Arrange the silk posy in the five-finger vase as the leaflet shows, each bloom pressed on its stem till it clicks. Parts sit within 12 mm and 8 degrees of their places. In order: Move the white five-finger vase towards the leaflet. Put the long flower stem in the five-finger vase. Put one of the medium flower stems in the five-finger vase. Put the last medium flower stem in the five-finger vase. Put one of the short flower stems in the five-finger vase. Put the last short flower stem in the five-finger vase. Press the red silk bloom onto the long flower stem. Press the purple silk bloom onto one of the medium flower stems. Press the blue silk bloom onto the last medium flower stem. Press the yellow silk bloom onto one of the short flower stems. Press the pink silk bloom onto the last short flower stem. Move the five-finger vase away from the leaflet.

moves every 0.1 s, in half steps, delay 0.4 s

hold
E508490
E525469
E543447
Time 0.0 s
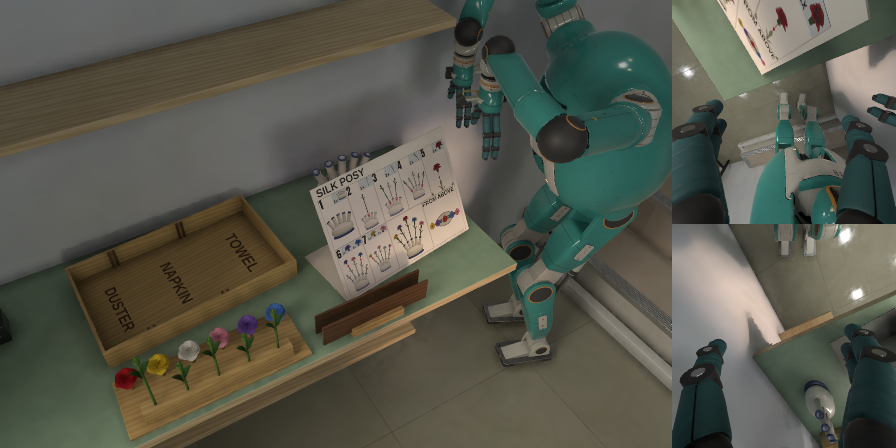C544 R587739617500600500510500400126t500425646i512574647m488574647e617624657 L592722561500600500491500600126t500575645i512426647m488426647e610672488

E548439
E537454
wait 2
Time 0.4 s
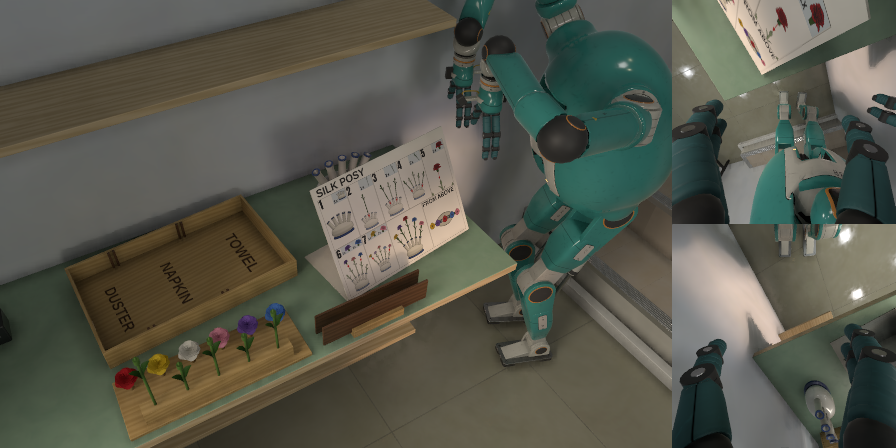C544 R587739618500600500510500400126t500425646i512574647m488574647e617624657 L592722561500600500491500600126t500575645i512426647m488426647e610672488

hold
hold
hold
hold
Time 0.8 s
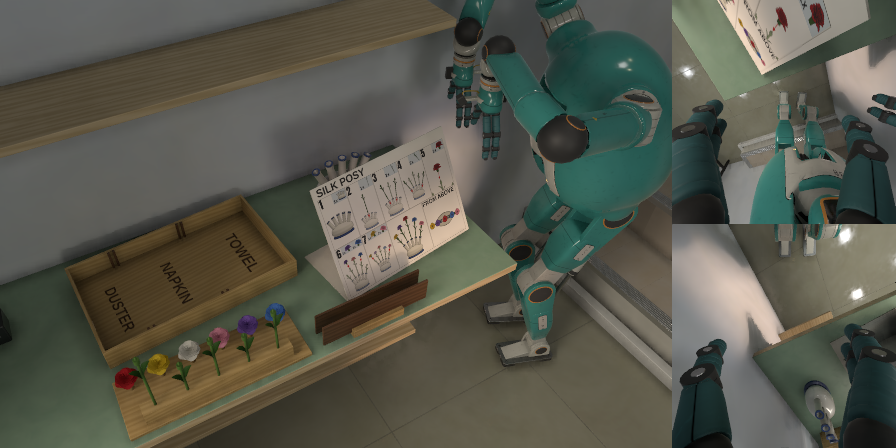C544 R587739617500600500510500400126t500425646i512574647m488574647e617624657 L592722561500600500491500600126t500575645i512426647m488426647e610672488

hold
B499502499
B498507497
B497512495
B495517493
B494521491
B493525489
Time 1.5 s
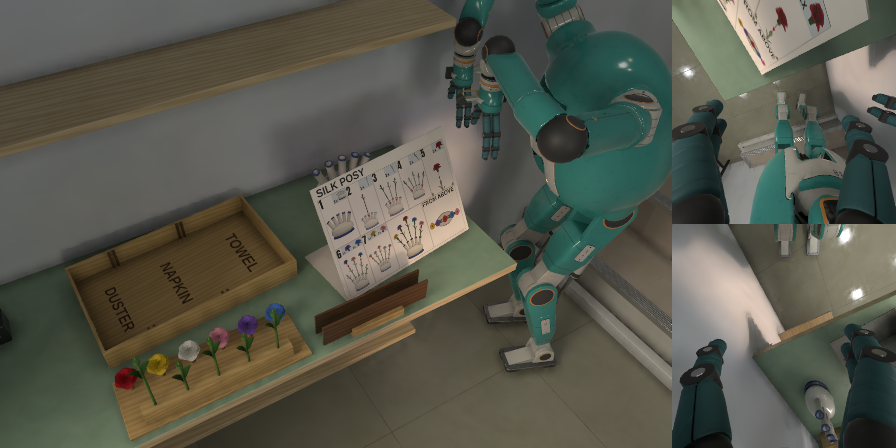C544 R587739617500600500510500400126t500425646i512574647m488574647e617624656 L592722561500600500491500600126t500575645i512426647m488426647e610672488

B491529488
B490532486
B490535485
B490536485
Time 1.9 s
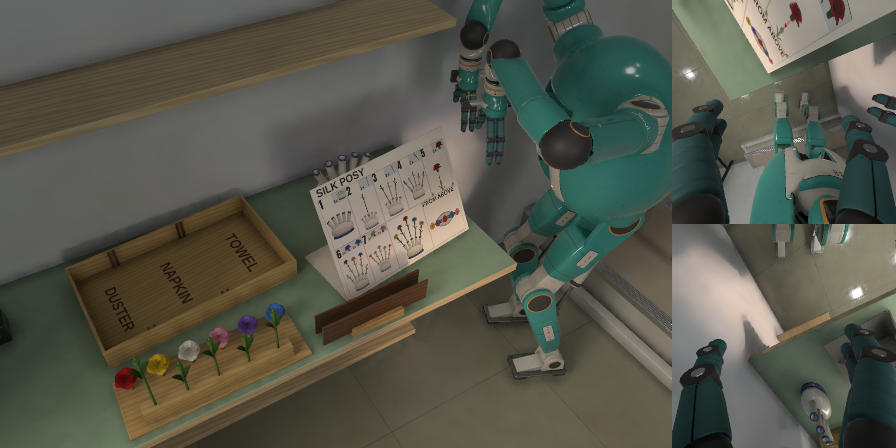C544 R590739612500600500507500400126t500425646i512574647m488574647e621624651 L594722555500600500494500600126t500575645i512426647m488426647e610672483

B490537484
B490537484
B490537484
B490535485
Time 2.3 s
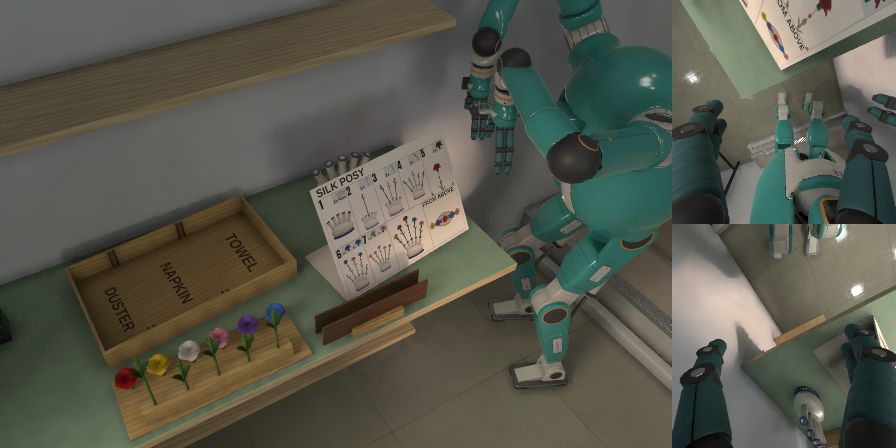C544 R597739601500600500503500400126t500425646i512574647m488574647e629624640 L598722544500600500498500600126t500575645i512426647m488426647e611672472

B490533486
B491531487
B492528488
B493523490
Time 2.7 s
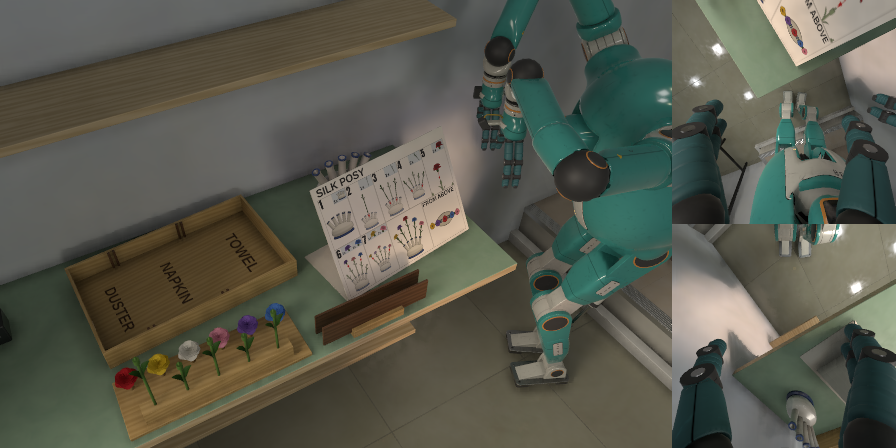C544 R603739590500600500498500400126t500425646i512574647m488574647e636624627 L601722533500600500503500600126t500575645i512426647m488426647e610672460

B494519492
B496515494
B497510495
hold
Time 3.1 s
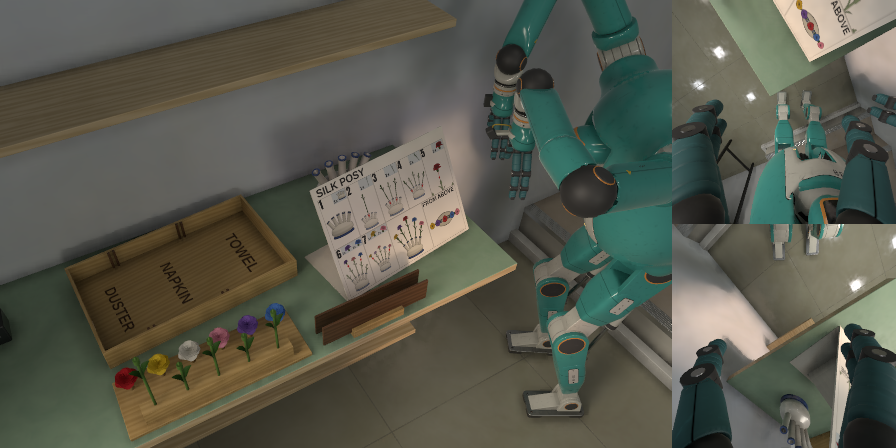C544 R607739580500600500495500400126t500425646i512574647m488574647e643624615 L603722523500600500506500600126t500575645i512426647m488426647e610672450

hold
hold
hold
hold
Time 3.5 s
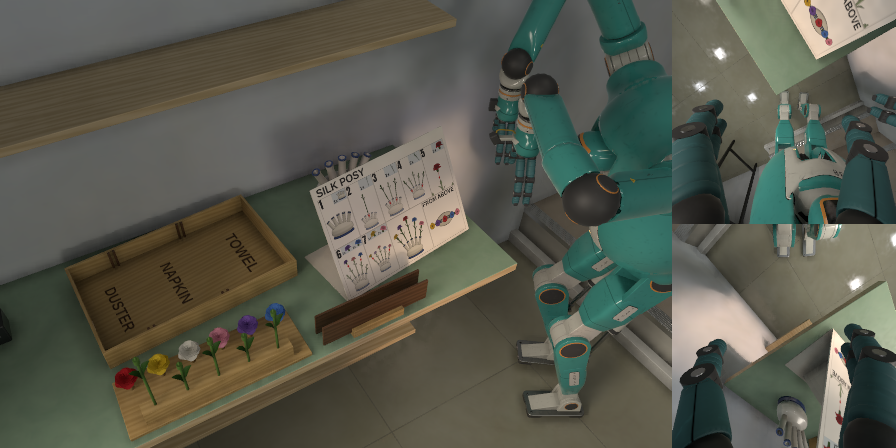C544 R609739575500600500493500400126t500425646i512574647m488574647e646624609 L604722519500600500508500600126t500575645i512426647m488426647e610672444

R502510494488496501500t500501500i500499500m500499500e491512537
R503520490472492502500t500503501i500498501m500498501e480532580
R505536488454488501500t500510503i500493502m500493502e469566631
R505546482440486502500t500503501i500498501m500498501e468606667
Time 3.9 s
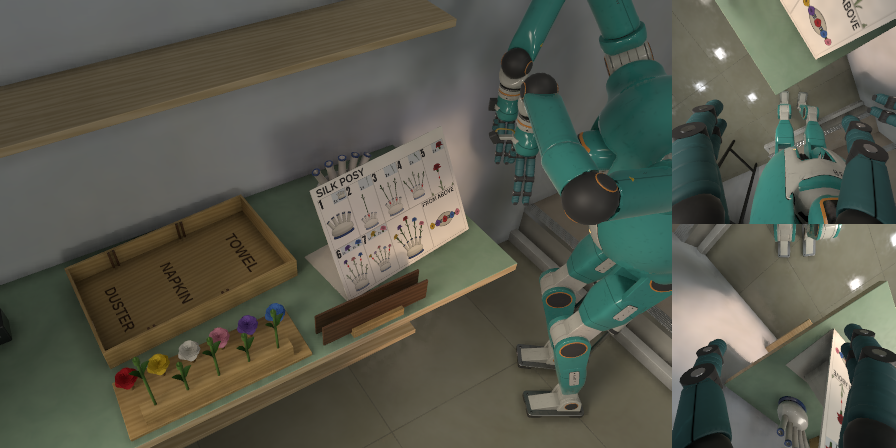C544 R609739576500600500493500400126t500425646i512574647m488574647e646624609 L604722519500600500508500600126t500575645i512426647m488426647e610672445

R500544478432498505500t500509503i500493502m500493502e482634672
R496534478430512505500t500498499i500501499m500501499e505638648
R489530491436528501500t500505501i500496501m500496501e521630621
R478528506444542496500t500494497i500504498m500504498
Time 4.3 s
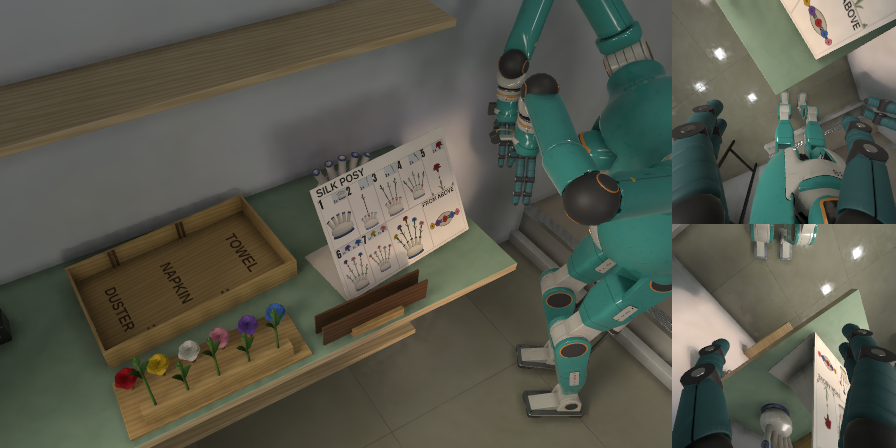C544 R610744572500597475500475403122t500430647i512570648m488570648e642631625 L604722519500600500508500600126t500575645i512426647m488426647e610672444

R467524520451552487500
R462528533458558479500
R457530543464562473500
R455532549467562466500
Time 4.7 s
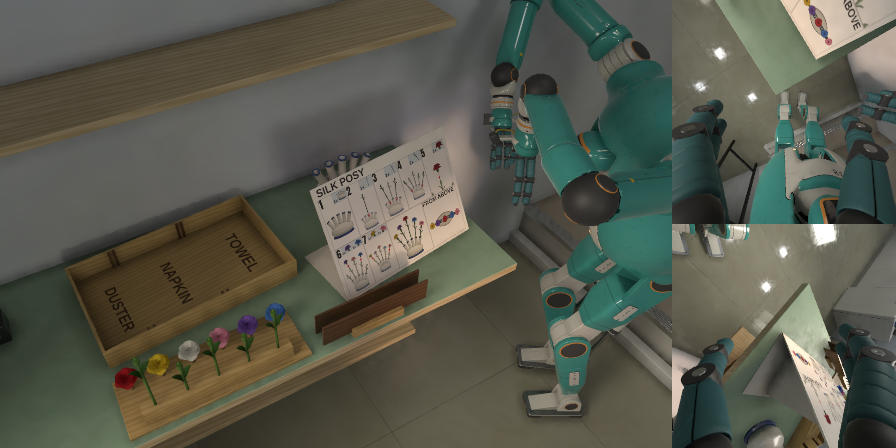C544 R608751568491574433490433427117t500433648i512568648m488568648e641660656 L604722519500600500508500600126t500575645i512426647m488426647e610673444

R453532549467558462500
R449532546465556460500
R447530540463556459500
R442526534459554461500
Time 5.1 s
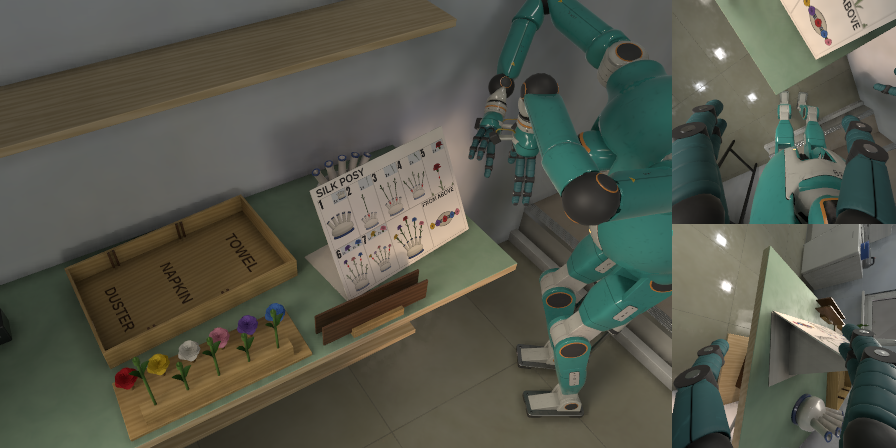C544 R600756574472557423457421457126t500428646i512571647m488571647e651681671 L604722519500600500508500600126t500575645i512426647m488426647e610672444

R436522533455554465500
R430520531454552467500
R420516532452554471500
R408516537450556478500
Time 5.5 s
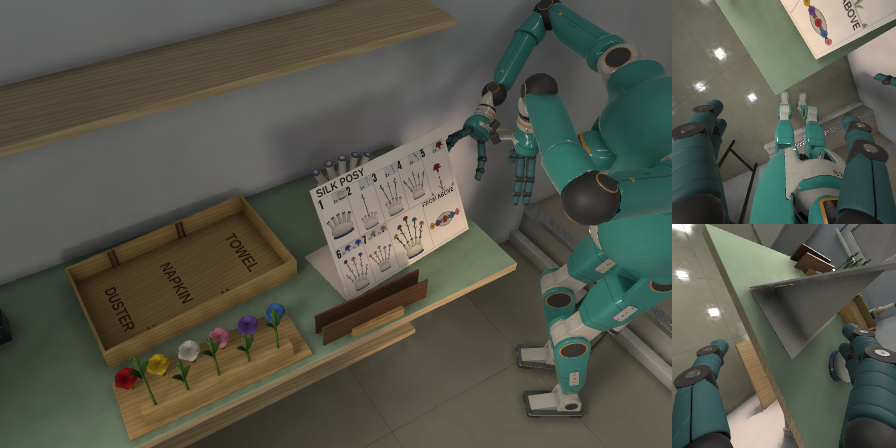C544 R587762585453547425423437508126t500428645i512571647m488571647e658696676 L604722519500600500508500600126t500575645i512426647m488426647e610672444

R399520539457558487500
R390524538466558494500
R393524522482554503500
R400518499501546510500
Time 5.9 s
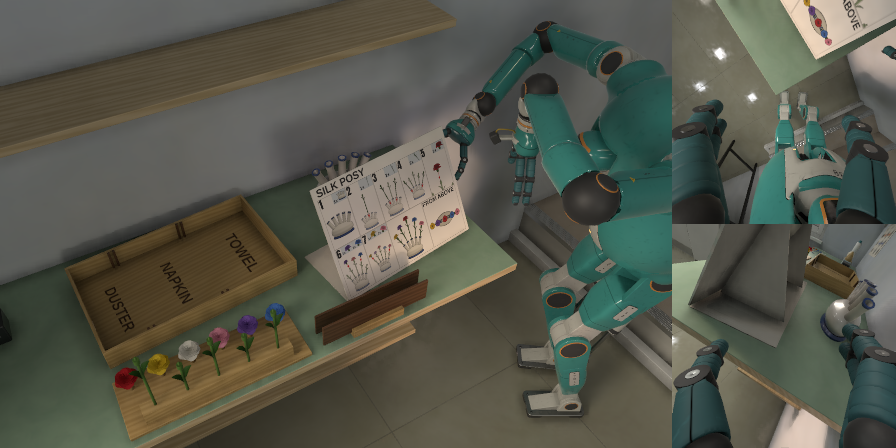C544 R570766592434535433425468557126t500428645i512571647m488571647e661714676 L604722519500600500508500600126t500575645i512426647m488426647e610672444

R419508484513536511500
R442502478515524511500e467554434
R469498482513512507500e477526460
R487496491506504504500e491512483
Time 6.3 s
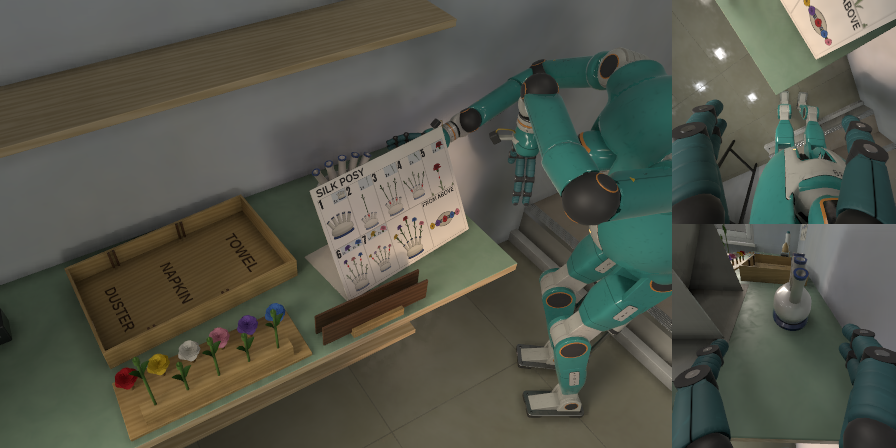C544 R547771600413525458453485587126t500428645i512571647m488571647e661741666 L604722519500600500508500600126t500575645i512426647m488426647e610672444

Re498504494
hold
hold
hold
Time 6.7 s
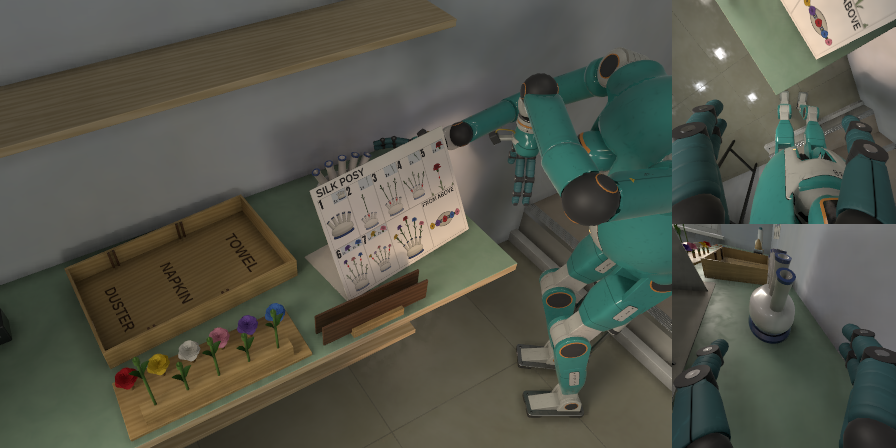C544 R536772597406523474468475591126t500428645i512571647m488571647e655753652 L604722519500600500508500600126t500575645i512426647m488426647e610672444

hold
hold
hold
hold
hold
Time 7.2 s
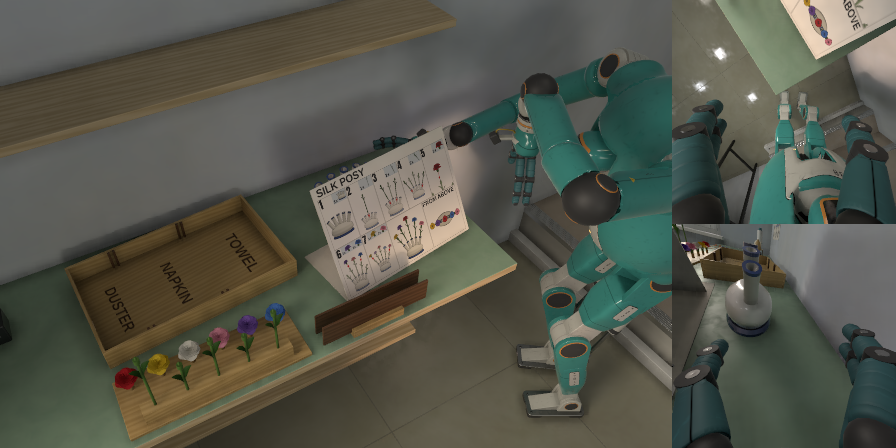C544 R536771597406523474468475591126t500428645i512571647m488571647e655754651 L604722519500600500508500600126t500575645i512426647m488426647e610672444

R491502483500498500500t500501500
R479504465500494500500t500505501i500497501m500497501
R466508446500490500500t500502500i500498500m500498500
R459510437500490500500t500504501i500497501m500497501
R453510439500492500500t500506502i500495501m500495501
R452510449t500499500i500500499m500500499e449492454
R451510457500498500500t500497499i500501499m500501499
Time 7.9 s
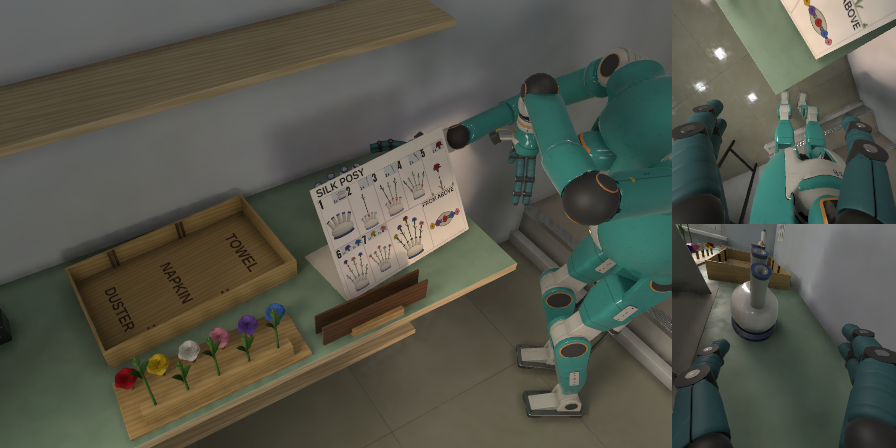C544 R533772592407522471466475590123t500430646i512570647m488570647e652754649 L604722519500600500508500600126t500575645i512426647m488426647e610672444

R451510465
R456508471
R460506473
R464506477
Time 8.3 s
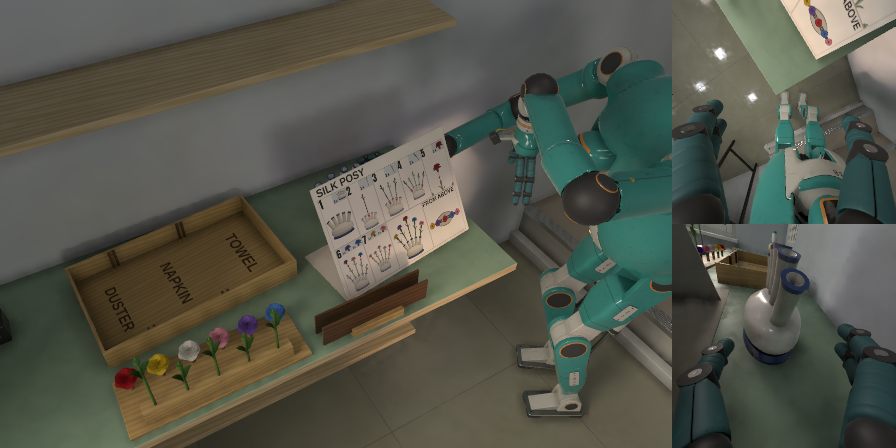C544 R524774581408522466461475589115t500434647i512567648m488567648e641754639 L604722519500600500508500600126t500575645i512426647m488426647e610672444

R468504480
R473504484
R479502485
R487502493
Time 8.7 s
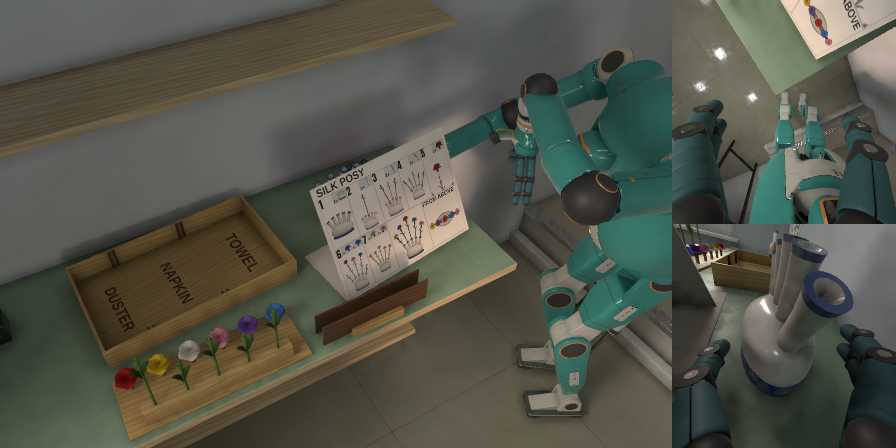C544 R513776573409522466461475588122t500430645i512569647m488569647e633752629 L604722519500600500508500600126t500575645i512426647m488426647e610672444

hold
hold
hold
hold
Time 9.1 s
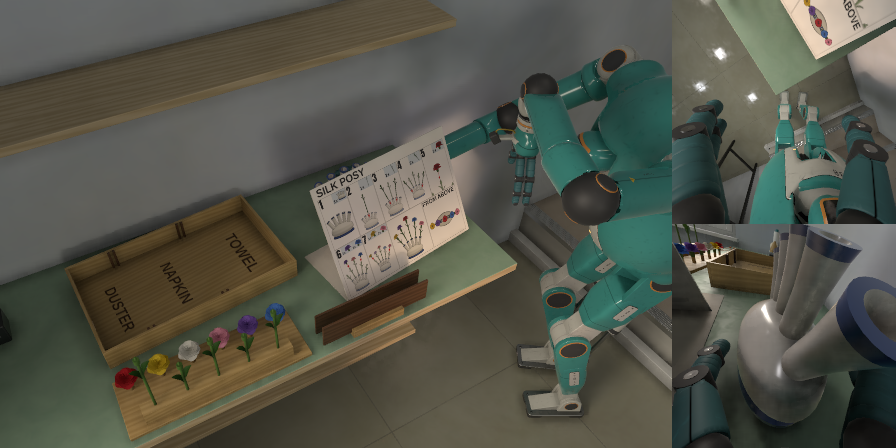C544 R508777570409522466461475588122t500429645i512569647m488569647e628750621 L604722519500600500508500600126t500575645i512426647m488426647e610672444

R500502498t500505500i500496500m500496500
R500504498t500506500i500495500m500495500
R500502498i500495500m500495500
Rt500503500i500495500m500495500
Rt500502500i500495500m500495500
Rt500502500i500495500m500495500
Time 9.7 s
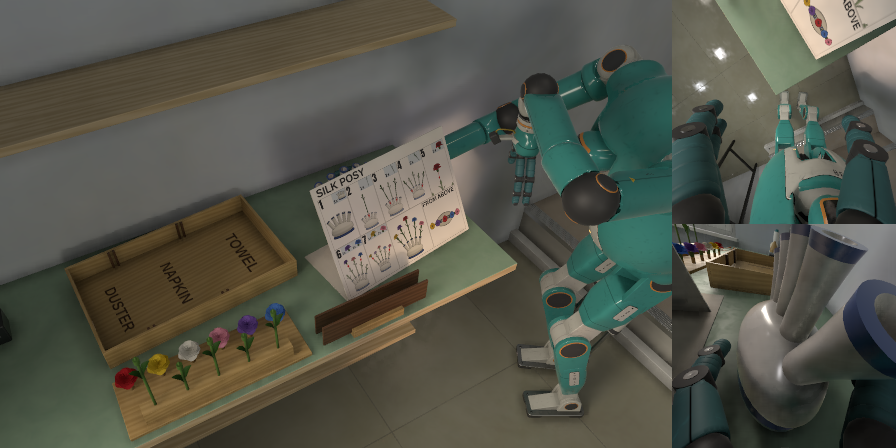C544 R507777570409522466461475588120t500430645i512568647m488568647e628750621 L604722519500600500508500600126t500575645i512426647m488426647e610672444

Rt500503500i500495500m500495500
Rt500503500i500495500m500495500
Rt500503500i500495500m500495500
Rt500503500i500495500m500495500
Rt500504500i500495500m500495500
Rt500504500i500495500m500495500
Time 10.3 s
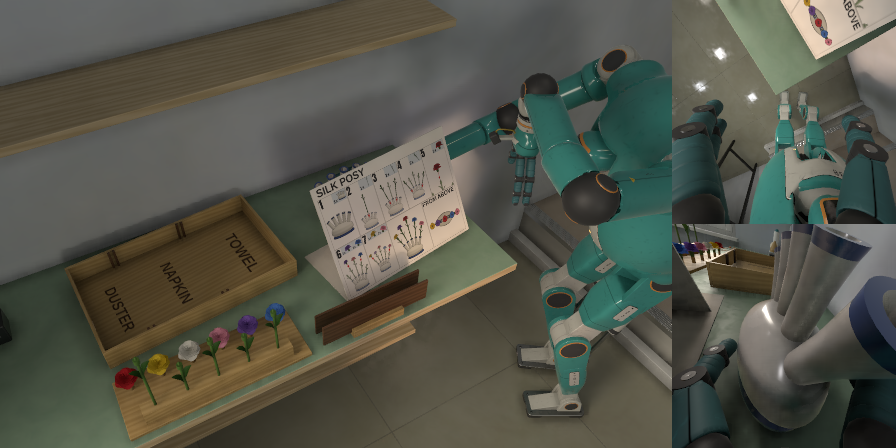C544 R507777569409522466461475588104t500438646i512559647m488559647e628750620 L604722519500600500508500600126t500575645i512426647m488426647e610672444

Rt500499500i500495500m500495500
Ri500495500m500499500
Ri500495500
Ri500495500
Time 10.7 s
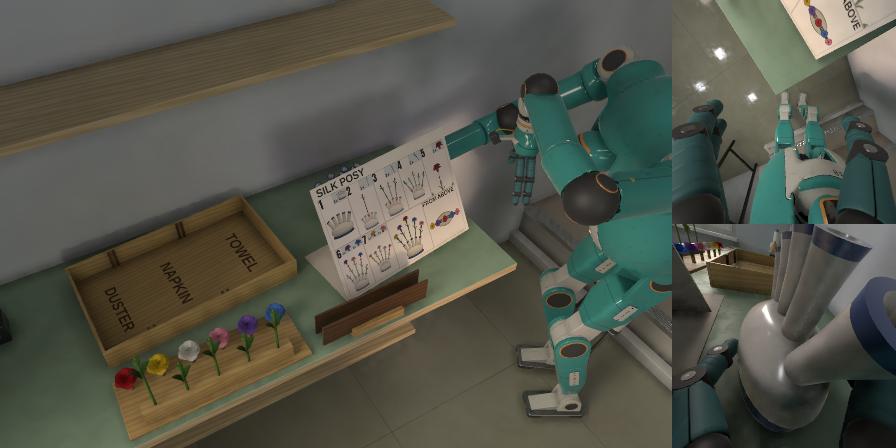C544 R507777569409522466461475588093t500442646i512552647m488553647e628750620 L604722519500600500508500600126t500575645i512426647m488426647e610672444

Ri500495500
Rt500515500i500492500m500491500
Rt500528499i500483499m500482500
Rt500537496i500475497m500474498
R500500498t500534497
Rt500535496i500473496m500472497
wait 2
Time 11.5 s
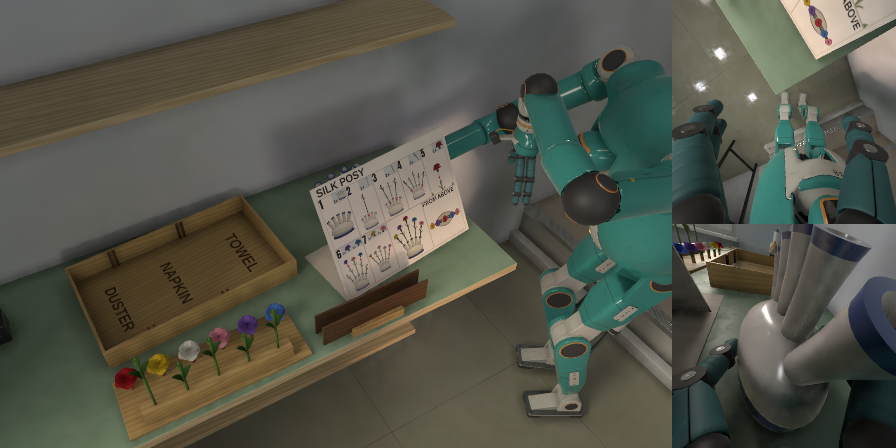C544 R507777570409522466461475588088t500443646i512546647m488551646e628750620 L604722519500600500508500600126t500575645i512426647m488426647e610672444

hold
R498490500
R498480500
R498472500498500500500
R500464500
R502470498
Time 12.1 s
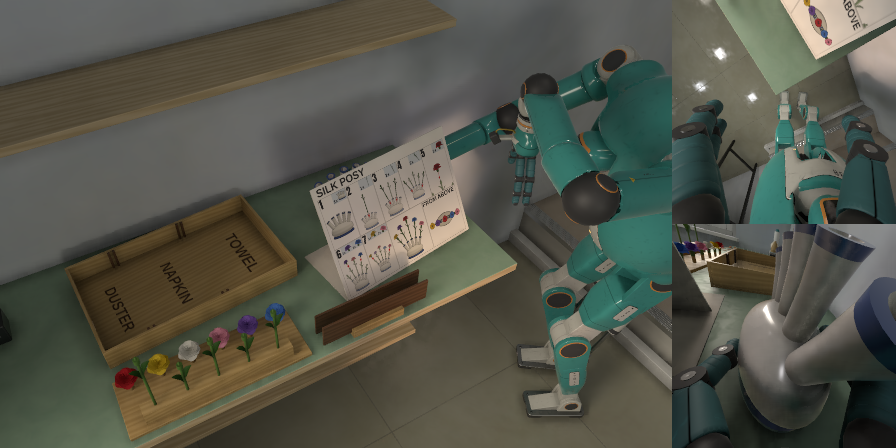C544 R508777569409523466461474588086t500445645i512546646m488551646e628750620 L604722519500600500508500600126t500575645i512426647m488426647e610672444

R502480498
R502488498
Ri500477497m500473498
hold
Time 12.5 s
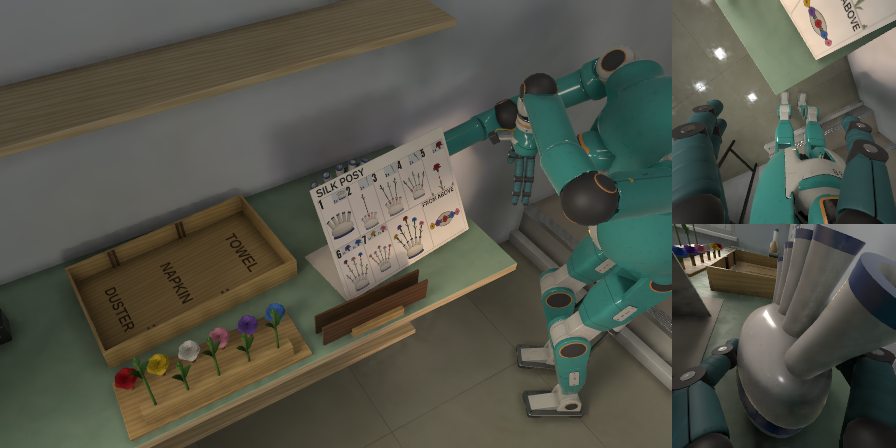C544 R507774570409523466461475588085t500444645i512543647m488550646e627749623 L604722519500600500508500600126t500575645i512426647m488426647e610672444

R504496500498500504500
R504498500498500506500
R504502500499500508500
R502502498497500510500
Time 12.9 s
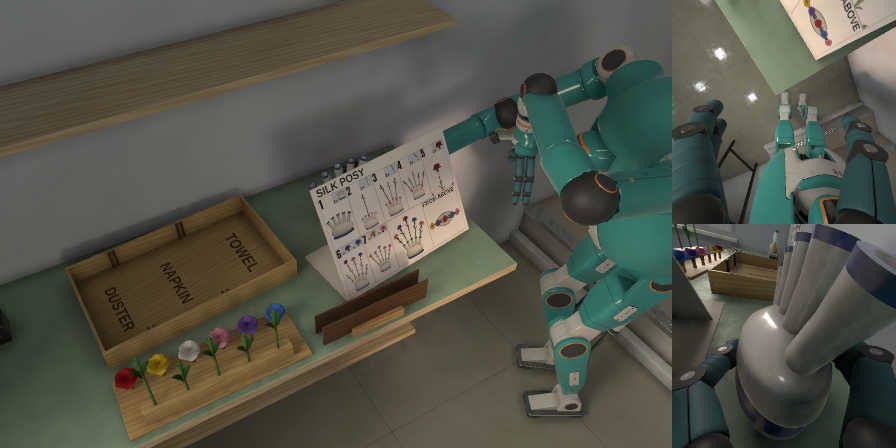C544 R507772569409523466461475588085t500444645i512543647m488550646e626748623 L604722519500600500508500600126t500575645i512426647m488426647e610672444

R504506498497500510500
R504506500497500512500
R504506500497500512500
R504506498499500510500
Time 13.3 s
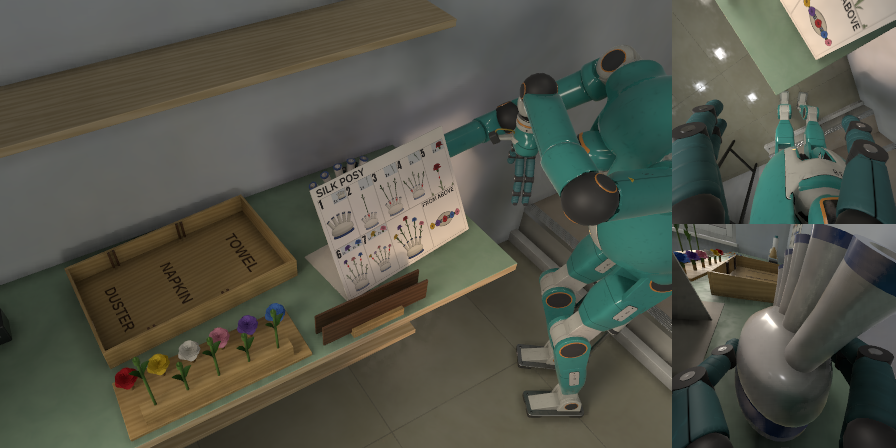C544 R507773569408519466462474589085t500444645i512543647m488550646e628750622 L604722519500600500508500600126t500575645i512426647m488426647e610672444

R504502498
R502498498498500504500
R502498500
hold
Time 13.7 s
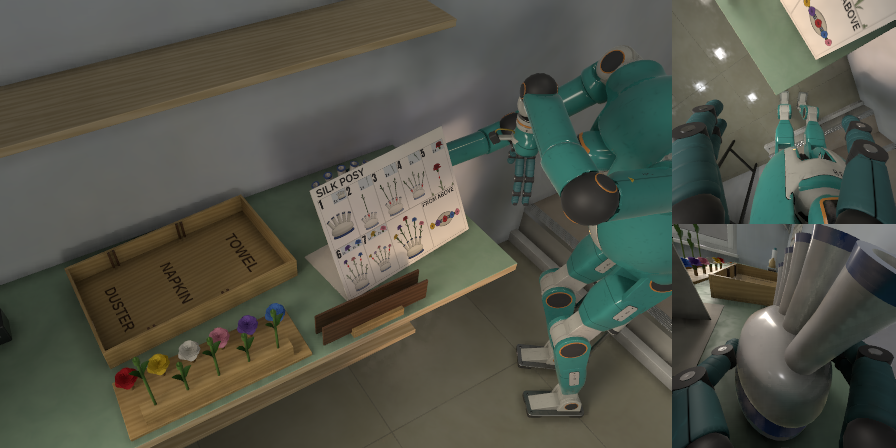C544 R507776570407512466464473589085t500444645i512543647m488550646e631756615 L604722519500600500508500600126t500575645i512426647m488426647e610672444

hold
hold
hold
hold
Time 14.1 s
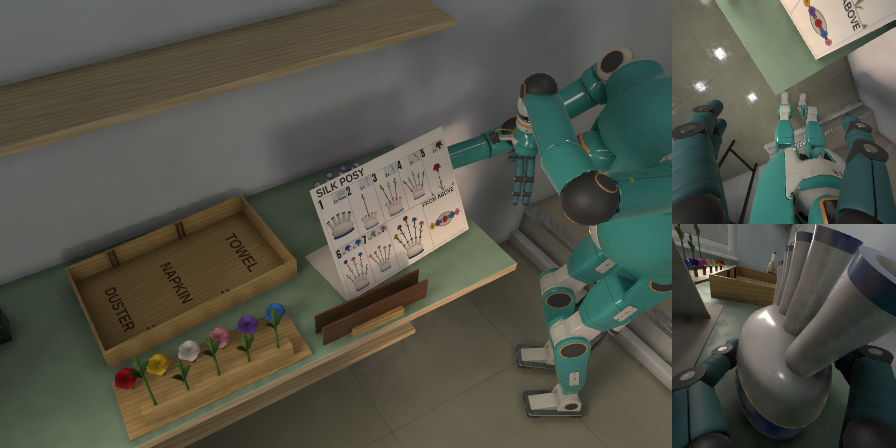C544 R507776569407510466464472589085t500444645i512543647m488550646e632758613 L604722519500600500508500600126t500575645i512426647m488426647e610672444

R502492498
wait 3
R502500500t500519500i500488499m500486500
R502502502502500500500t500499500i500500501m500500501
R502502502t500499500i500502500m500502500
Rt500498500i500503500m500503500
Rt500498500i500505500m500503500
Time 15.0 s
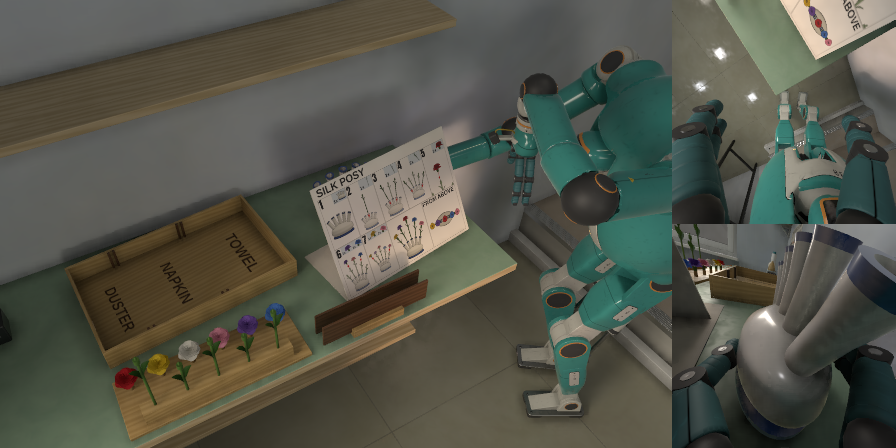C544 R507776569407510466464472589085t500444645i512543647m488550646e632758612 L604722519500600500508500600126t500575645i512426647m488426647e610672444

R500510504500500498500t500495500i500512500m500507500
Rt500491500i500516500m500511500
Rt500496500m500508500
Ri500508499m500504500
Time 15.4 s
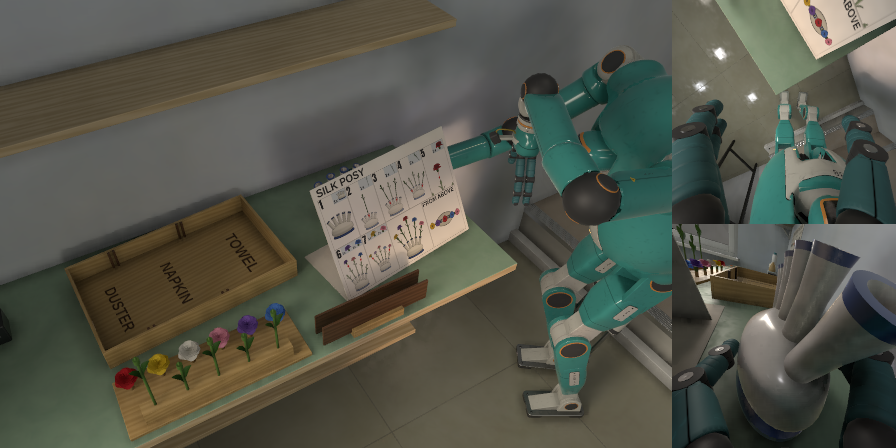C544 R508776569407510465464471589090t500441645i512545647m488553646e632757612 L604722519500600500508500600126t500575645i512426647m488426647e610672444

Rt500503501
hold
hold
hold
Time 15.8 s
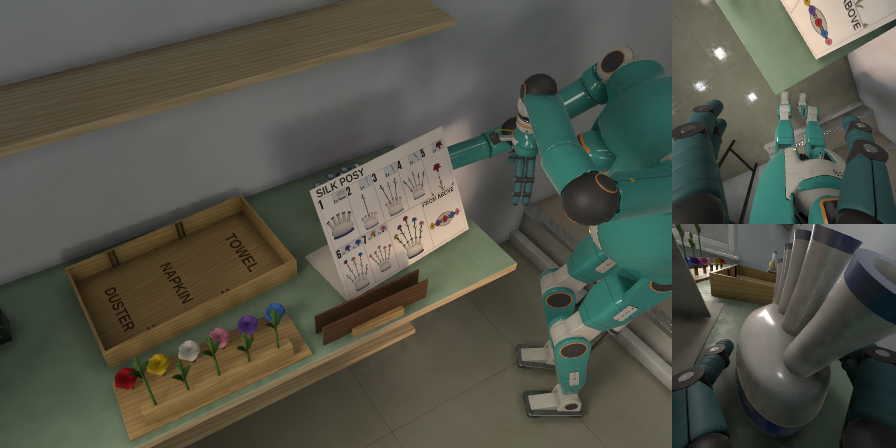C544 R508777570407510465464472589109t500434645i512559647m488562647e632757612 L604722519500600500508500600126t500575645i512426647m488426647e610672444

hold
R500498500
hold
R498500498500498500500
R494500496500496498500
R490502495500494496500
R487502493500494496500
R488504495502494496500
R492500497
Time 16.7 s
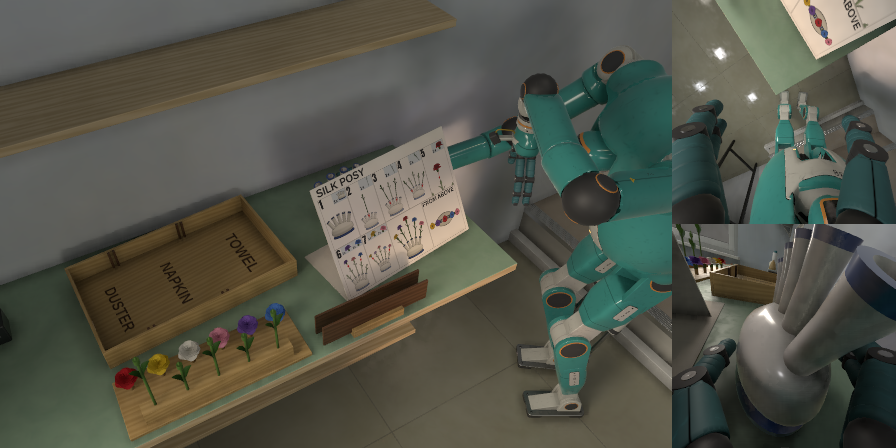C544 R508777569407510465464472589108t500437646i512562647m488562647e632757613 L604722519500600500508500600126t500575645i512426647m488426647e610672444

R496500500500498498500
hold
hold
hold
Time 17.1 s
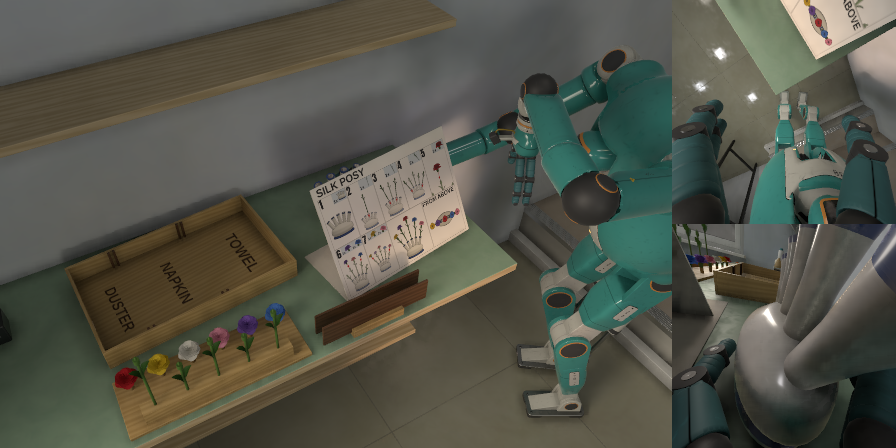C544 R505778568409513461459472587108t500437646i512562647m488562647e628753613 L604722519500600500508500600126t500575645i512426647m488426647e610672444

hold
hold
R498500500
hold
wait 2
